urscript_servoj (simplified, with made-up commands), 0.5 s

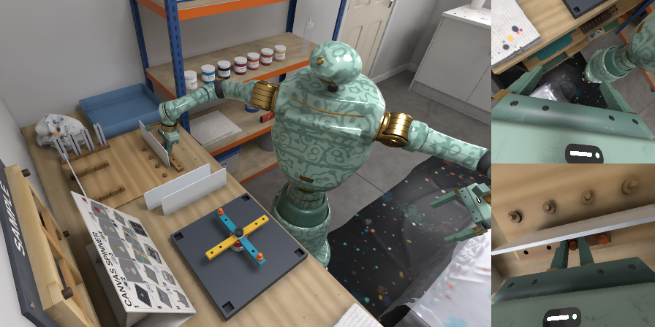R joints 131 128 -120 109 98 -99 44, 247 -624 44, 16 -10 -98, -47 -88 1, 19. L joints -24 80 60 110 163 -122 -10, 360 411 274, 15 -54 -83, -96 -27 1, 110. Torso joints 289. Base. Camera 1047 73 934, -68 -26 -68, -40 91 4
right: servoj([2.2945, 2.2309, -2.0936, 1.8960, 1.7071, -1.7240, 0.7694])
right: rq_move(211)
left: servoj([-0.4274, 1.3955, 1.0508, 1.9265, 2.8419, -2.1216, -0.1703])
left: rq_move(0)
set_torso([0.289])
set_base([0.000, 0.000, 0.0000])

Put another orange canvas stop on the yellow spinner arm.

right: servoj([2.2329, 2.2064, -1.9859, 1.9306, 1.7971, -1.7926, 0.8188])
right: rq_move(218)
